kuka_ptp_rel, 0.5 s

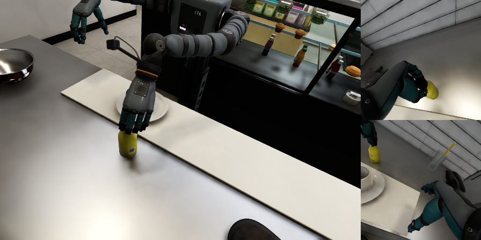R joints 82 69 -54 116 -103 87 -131, 448 -241 209, 0 14 -99, 100 -5 -1, 96, tips 15 -13 123, 21 106 124, 4 106 125, -13 107 122, -28 104 102. L joints 93 10 -86 42 62 -67 66, 678 93 139, 9 -19 -98, -90 -44 0, 28, tips 15 -28 123, 21 -70 125, 4 -71 125, -12 -66 122, -28 -69 109. Torso joints 767. Camera 1007 371 575, -68 -25 -69, -47 87 15

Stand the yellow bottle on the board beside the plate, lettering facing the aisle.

R: PTP_REL {A1 -0.01, A2 0.09, A3 0.03, A4 0.10, A5 0.05, A6 -0.02, A7 0.02}
L: PTP_REL {A1 2.03, A2 -0.50, A3 1.16, A4 -0.94, A5 0.68, A6 -2.04, A7 -1.50}
L: GRIP(12.6)
L: SET_thumb({thumb_x -1.0, thumb_y 0.5, thumb_z 1.0})
L: SET_ring({ring_x 0.0, ring_y 1.2, ring_z 0.0})
L: SET_little({little_x -0.1, little_y 1.4, little_z 0.0})
